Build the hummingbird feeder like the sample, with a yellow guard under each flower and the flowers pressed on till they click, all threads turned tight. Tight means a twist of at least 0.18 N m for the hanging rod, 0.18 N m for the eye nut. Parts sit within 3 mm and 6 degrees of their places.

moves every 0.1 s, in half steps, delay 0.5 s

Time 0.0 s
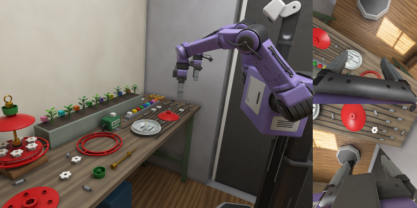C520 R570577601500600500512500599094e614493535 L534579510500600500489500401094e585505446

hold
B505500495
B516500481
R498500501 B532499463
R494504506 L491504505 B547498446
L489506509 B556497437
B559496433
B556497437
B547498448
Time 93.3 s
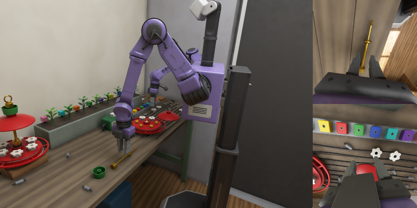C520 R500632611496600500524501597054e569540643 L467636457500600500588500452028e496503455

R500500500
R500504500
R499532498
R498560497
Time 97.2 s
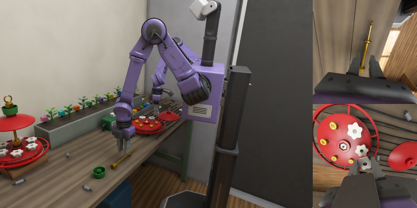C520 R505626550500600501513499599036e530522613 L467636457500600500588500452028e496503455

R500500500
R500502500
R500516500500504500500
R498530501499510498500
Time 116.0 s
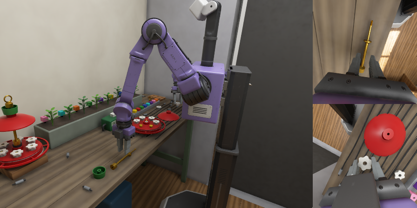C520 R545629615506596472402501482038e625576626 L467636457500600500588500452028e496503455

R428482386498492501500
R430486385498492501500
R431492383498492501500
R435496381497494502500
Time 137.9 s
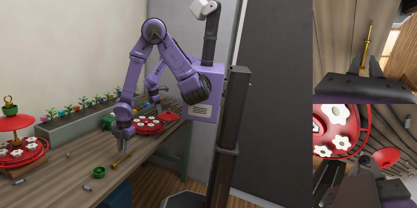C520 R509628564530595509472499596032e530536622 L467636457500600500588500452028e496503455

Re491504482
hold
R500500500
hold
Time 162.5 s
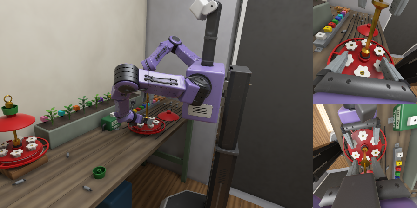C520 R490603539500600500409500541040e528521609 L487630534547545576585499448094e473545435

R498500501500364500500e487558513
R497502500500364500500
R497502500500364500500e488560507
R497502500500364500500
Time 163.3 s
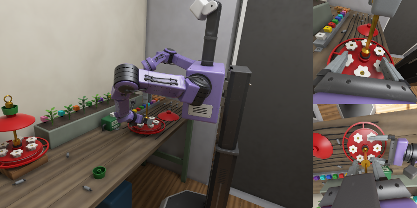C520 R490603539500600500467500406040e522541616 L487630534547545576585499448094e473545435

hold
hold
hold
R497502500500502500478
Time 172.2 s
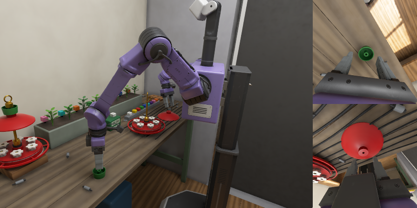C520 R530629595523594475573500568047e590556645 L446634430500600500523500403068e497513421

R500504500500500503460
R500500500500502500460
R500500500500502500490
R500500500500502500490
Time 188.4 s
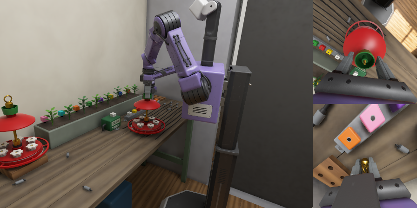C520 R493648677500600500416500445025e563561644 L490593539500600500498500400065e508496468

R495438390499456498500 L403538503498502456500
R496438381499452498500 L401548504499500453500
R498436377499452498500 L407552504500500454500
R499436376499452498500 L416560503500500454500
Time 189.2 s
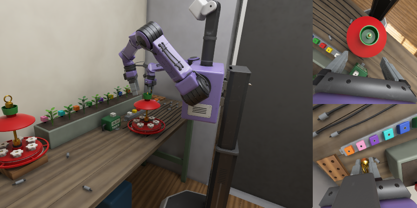C520 R492626656499600501437500423025e574556646 L472590539530596499497500400094e492507468

R500444373499452498500 L526598500498500456500
R498444372499452498500 L564586498498500456500
R500444370499452498500 L586566496498500456500
R497446370499452498500 L588542495499502457500
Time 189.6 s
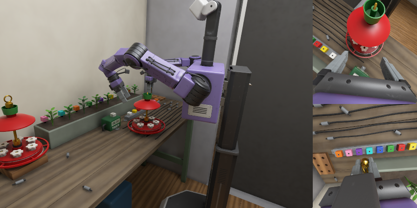C520 R492615634499600501461500408025e575553645 L459602540556583498496500400094e479529476

R498448372499452498500 L578526495499502463500
R498450372499450498500 L578522495499500476500e490518477
R500450370497450500500 L582526497e490494477
R499450369498452501500 L562530497e491496479
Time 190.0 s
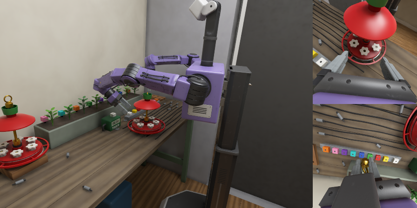C520 R491605613500600501489501401025e570550645 L464619540576564497496500400094e475552484

R499452369498452501500e422460452 L533532497e498506497
R499454369500452500500e418462445 L509532498
R497458370499452498500e418466437 L500528500500500500500
R496460368499452498500 L498518501
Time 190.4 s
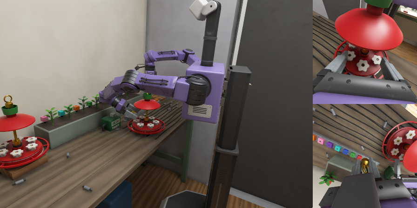C520 R491596591500600501519501402025e560542641 L478624539588547496495500400094e474559482

R497462370497452500500
R496470388497456500500
R496480414497456500500
R497490451499432498500e462516471
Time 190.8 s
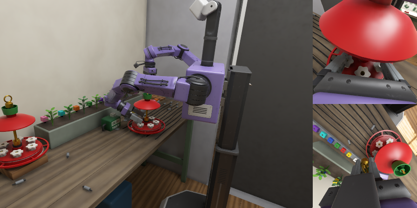C520 R491588568500600501546501411025e546534633 L484630539588547496495500400094e473559480

R498496478499402498500e468542492
R498500497500378500500e472558504
R497500502500378500500
R497500502500414500500
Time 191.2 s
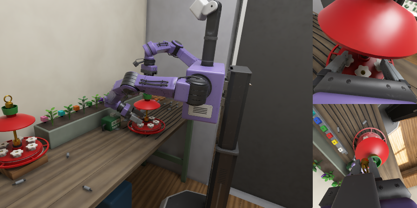C520 R490582547500600501569501428025e533528621 L484630539588547496495500400094e473561481

R498500501500456500500
hold
hold
hold
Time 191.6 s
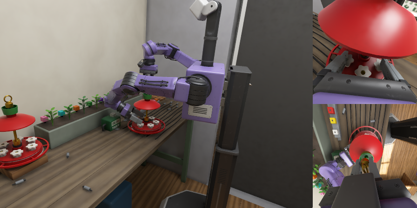C520 R490581542500600500598500478025e527533617 L484630539588547496495500400094e473561481

hold
hold
R497500502
R495502504
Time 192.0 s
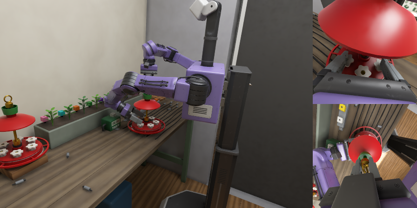C520 R490581542500600500600500507025e525538618 L484630539588547496495500400094e473561481

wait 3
R499512486
R499522473
R499528473
R498524484
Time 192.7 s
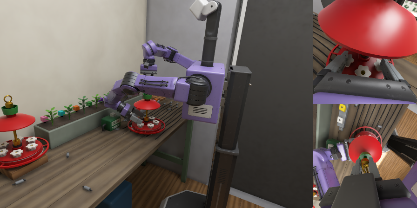C520 R490581543500600500600500506025e525538618 L484630539588547496495500400094e473561481

R498526497
R498530501
R498524501
hold
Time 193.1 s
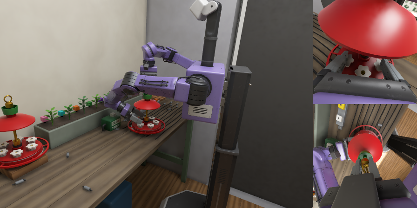C520 R490583540500600500600500506025e524539616 L484630539588547496495500400094e473561481

hold
hold
R498504501499546498500e504490502
R498504501499592498500
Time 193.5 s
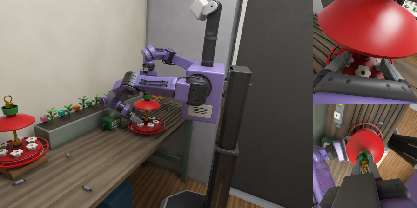C520 R490588539500600500600500506025e522541615 L484630539588547496495500400094e473561481

R498504501500626500500
R498504501500634500500e521440494
R498504501500634500500
R498502501500636500500
R498502501500636500500e523442484
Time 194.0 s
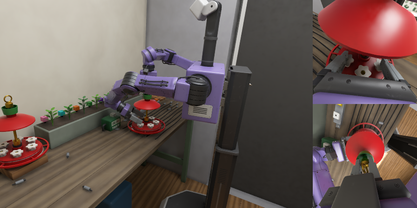C520 R490588538500600500600500501025e522541616 L484630539588547496495500400094e473561481

R498502501500636500500
R498502501500634500500
R498502501500634500500e527442473
R498502501500634500500
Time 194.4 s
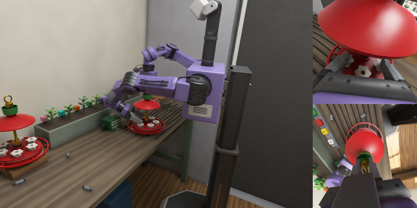C520 R490589539500600500572500431025e525532615 L484630539588547496495500400094e473561481

R498502501499634498500
R500502500499634498500
R500502500500634500500e531446458
R498502501500634500500
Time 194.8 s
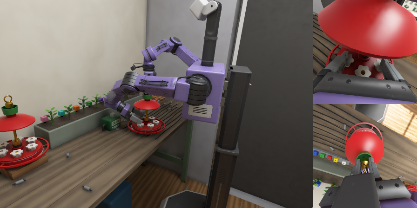C520 R490589539500600500499500400025e530521611 L484630539588547496495500400094e473561481

R498502501500634500500
R498502501500634500500
R497502500500634500500e535454437
R498502501500634500500
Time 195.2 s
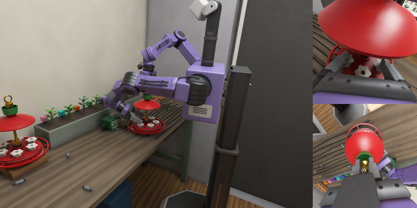C520 R490589539500600500426500432025e535511606 L484630539588547496495500400094e473561481

R497502500500634500500
R497502500500634500504e534468433
R497502500500634500500e521480453
R498502501500634500500e512490473
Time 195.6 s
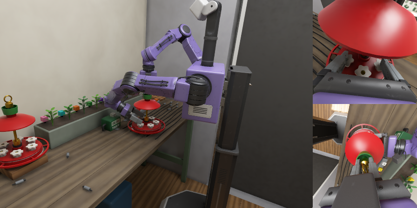C520 R490589539500600500400500507025e541502597 L484630539588547496495500400094e473561481

R498502501500634500500e502498493
R498502501500634500500e499500498
R498502501500634500500e500502500
R498502501500634500500e502500496
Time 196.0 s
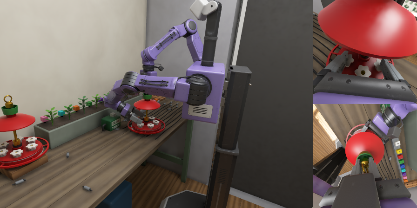C520 R490589539500600500437500578024e547495585 L484630539588547496495500400094e473561481

R498502501500634500500e499500498
R498502501500634500500e499498498
R498502501498634501500e502498496
R498502501498634501500e513492475
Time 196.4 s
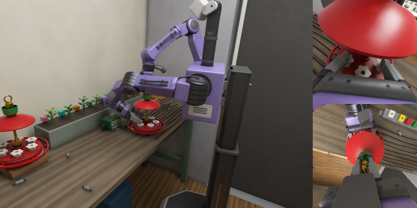C520 R490589539500600500513500599024e549493582 L484630539588547496495500400094e473560481

R498502501498634501500
R498502501500634500500
R498502501500628500500e533488426
R498502501500590500500
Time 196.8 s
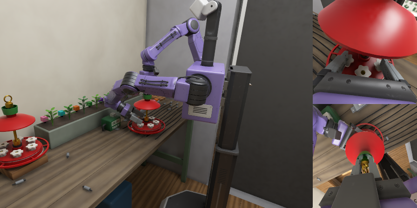C520 R490589539500600500581500559024e549493582 L484630539588547496495500400094e473560481

hold
hold
hold
hold
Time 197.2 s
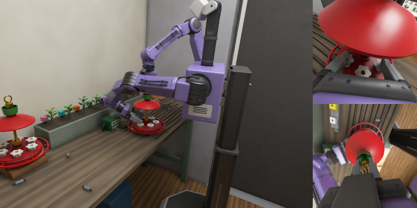C520 R490589538500600499598500481024e552491575 L484630539588547496495500400094e473560481

R498502501501500502520
hold
hold
hold
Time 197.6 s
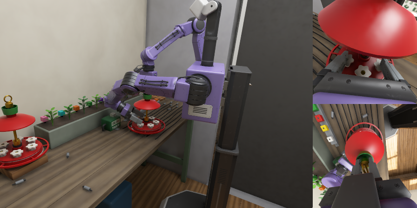C520 R490589538500600499583500445024e555491569 L484630539588547496495500400094e473561481

R498500501500476500500
R498500501499432498500
R498500501500392497500e469510565
R498500501500372500500
R497502502500368500500e462522581
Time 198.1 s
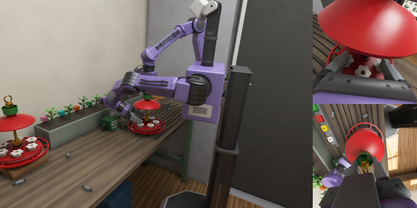C520 R490589538500600500583500445044e555491568 L484630539588547496495500400094e473561481

R498502501500366500500
R498502501500366500500e458534576
R498500501500366500500
R498500501500368500500e460542569
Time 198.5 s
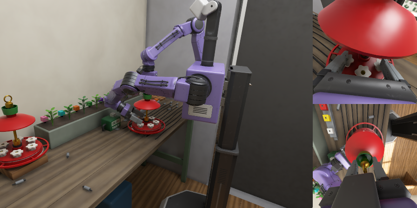C520 R490589538500600500597500474044e553491573 L484630539588547496495500400094e473561481

R498500501500368500500
R498500501500368500500e460550559
R498502501500366500500
R498502501502366499500e463556550
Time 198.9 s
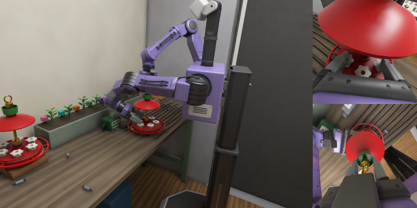C520 R490589538500600500585500552044e547495587 L484630539588547496495500400094e473560481

R498502501502366499500
R498500501500366500500e465558540
R497500500500368500500
R498502501500368500500e469560532
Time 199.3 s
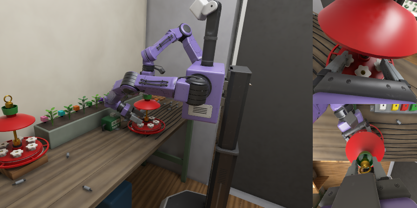C520 R490589539500600500521500598044e540503598 L484630539588547496495500400094e473560481

R498502501500368500500
R498502501500366500500e473564527
R498500501500366500500
R498502501500366500500e474562518
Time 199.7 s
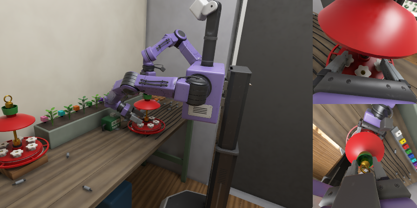C520 R490589539500600500443500582044e534512607 L484630539588547496495500400094e473561481

R498500501500366500500
R498502501500366500500e476562511
R498500501500366500500
R498502501500368500500e478564504
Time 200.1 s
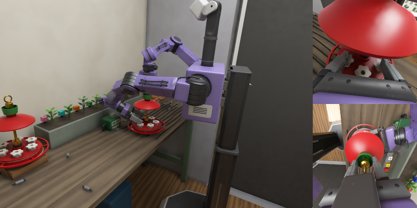C520 R490589539500600500401500516044e529523612 L484630539588547496495500400094e473561481

R497502500500368500500
R499502498500366500500e481566502
R498502501501366502500
R498500501500366500500e483564495
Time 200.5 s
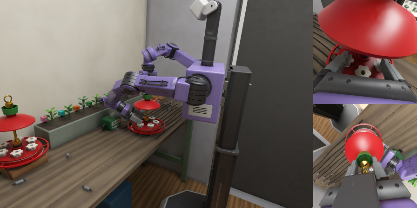C520 R490589539500600500421500439044e525533615 L484630539588547496495500400094e473560481

R498500501500366500500
R498500501500366500500
R498502501500366500500e486560488
R498502501500368500500
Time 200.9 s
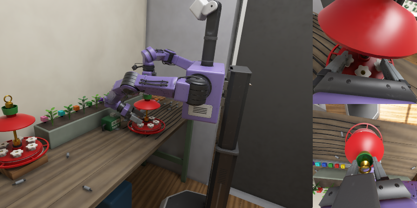C520 R490589538500600500490500401044e521544616 L484630539588547496495500400094e473561481

R498502501500368500500e490548485
R498502501500392500500
R498502501500434500500
hold
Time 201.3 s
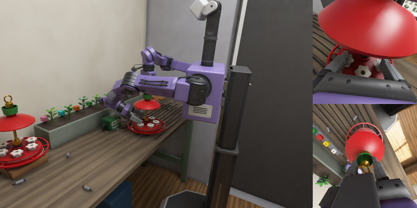C520 R490589539500600500566500425044e519554615 L484630539588547496495500400094e473561481

R498500501
R498500501500500500500
hold
R498500501500500500474
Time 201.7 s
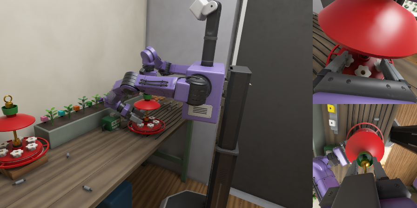C520 R490589539500600500600500493044e517563613 L484630539588547496495500400094e473561481

hold
hold
hold
R498502501500524500500
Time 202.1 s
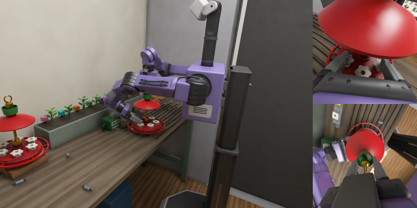C520 R490589539500600500600500504044e517564612 L484630539588547496495500400094e473561481

R498502501500568500493
R498502501500608500500
R498502501500628500500e511438514
R498502501500632500500
R498500501500634500500e513442510
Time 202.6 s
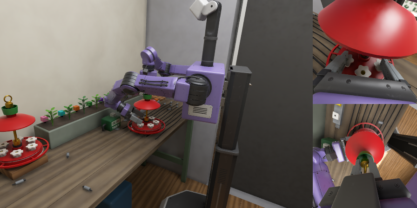C520 R490589539500600500600500505025e517564612 L484630539588547496495500400094e473561481

R498500501500634500500
R498500501500634500500
R498500501499634498500e517440502
R498500501499634498500
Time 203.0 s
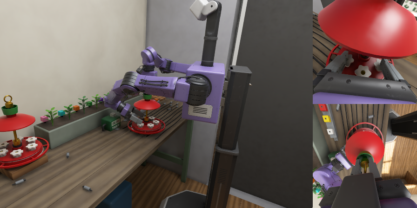C520 R490589539500600500589500454025e518557614 L484630539588547496495500400094e473561481

R498500501500634497500e516442495
R498500501500634500500
R498500501502634499500e519440488
R498500501500632500500
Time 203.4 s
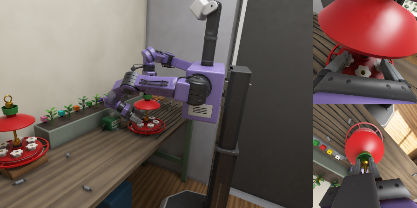C520 R490589539499600500528500404025e521546616 L484630539588547496495500400094e473560481

R498500501500632500500e522442483
R498500501500634500500
R498500501500634500500e523442477
R498500501500634500500
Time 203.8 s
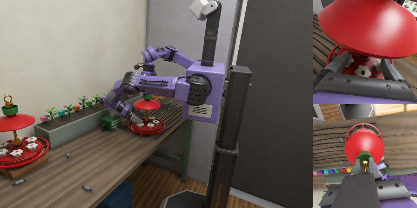C520 R490589539500600500449500414025e524535615 L484630539588547496495500400094e473560481

R498500501500634500500e526444472
R498500501500634500500
R498500501499634498500e530444464
R498500501499634498500
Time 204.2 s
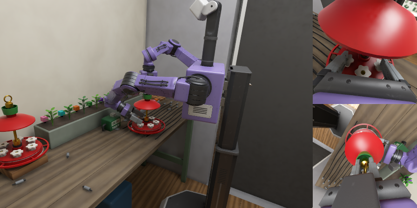C520 R490589539499600500403500478025e528525613 L484630539588547496495500400094e473561481

R498500501500634500500e531448455
R498500501500634500500
R498500501500632500500
R498500501500632500500e537452440
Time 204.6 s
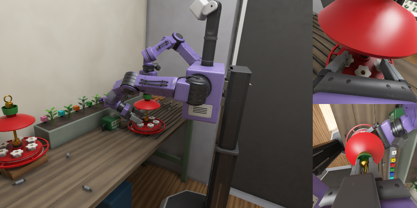C520 R490589539500600500417500556025e533515608 L484630539588547496495500400094e473561481

R498500501500634500500
R498500501500634500500e537460433
R498500501502634499500
R498500501502634499500e532472437
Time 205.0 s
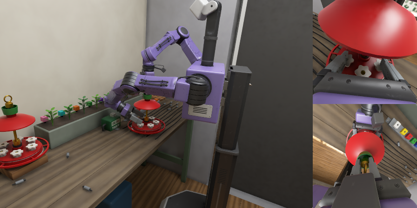C520 R490589539500600500484500599025e538505601 L484630539588547496495500400094e473561481

R498500501502634499500e526480446
R498500501500634500500
R498500501500632500500e531484435
R498500501500632500500
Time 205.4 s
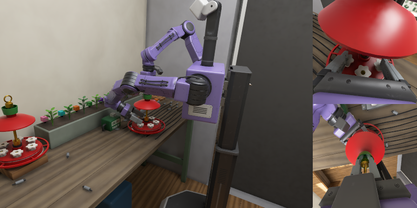C520 R490589539500600499560500580025e545497590 L484630539588547496495500400094e473561481

R498500501502608499500
R498500501502566499500
hold
R498500501501506502500
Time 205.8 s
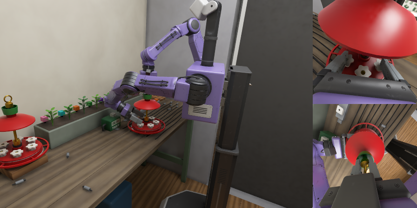C520 R490589539500600499599500511025e550492579 L484630539588547496495500400094e473560481

hold
hold
hold
R497500500500500500519
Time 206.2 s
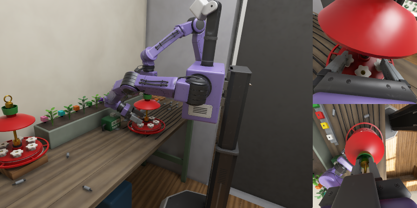C520 R490589539500600500585499447025e555491568 L484630539588547496495500400094e473561481

hold
hold
R498500501
R498500501500476500500e493502521
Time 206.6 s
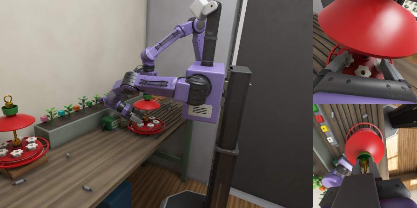C520 R490589539500600500583500445025e556491567 L484630539588547496495500400094e473560481

R498500501500434500500
R498502501500396500500
R498502501500376500500e467514574
R500502503500372500500
R498500501500370500500
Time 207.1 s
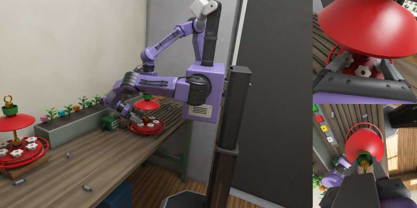C520 R490589538500600500583500444044e555491567 L484630539588547496495500400094e473561481

R498500501500372500500e463530572
R498500501500372500500
R498500501500372500500
R498502501500370500500e461542564
